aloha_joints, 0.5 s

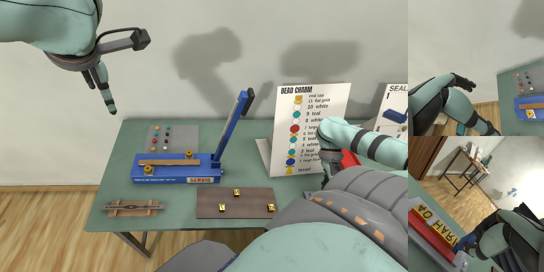R joints -37 68 11 93 140 -136 -109, 52 -542 80, -12 9 -99, -81 56 15, 10, tips 14 24 104, 14 55 105, 5 38 52. L joints 128 31 -92 97 114 -89 121, 434 -75 426, 0 0 -100, -100 0 0, 81, tips 13 10 103, 18 -89 104, 3 -90 105. Torso joints 334. Base. Camera 78 -50 661, 52 -40 -76, -59 -81 2
[2.236, 0.537, -1.609, 1.698, 1.998, -1.546, 2.108, 1.00, 0.013, 0.010, 0.103, 0.018, -0.089, 0.104, 0.003, -0.090, 0.105, -0.652, 1.187, 0.200, 1.631, 2.443, -2.365, -1.907, 0.12, 0.014, 0.024, 0.104, 0.014, 0.055, 0.105, 0.005, 0.038, 0.052, 0.334, 0.000, 0.000, 0.000]

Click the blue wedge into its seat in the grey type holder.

[2.237, 0.538, -1.609, 1.698, 1.998, -1.546, 2.109, 1.00, 0.013, 0.010, 0.103, 0.018, -0.089, 0.104, 0.003, -0.090, 0.105, -0.604, 1.164, 0.162, 1.592, 2.411, -2.372, -1.922, 0.00, 0.016, 0.037, 0.100, 0.015, 0.042, 0.101, 0.005, 0.037, 0.053, 0.334, 0.000, 0.000, 0.000]
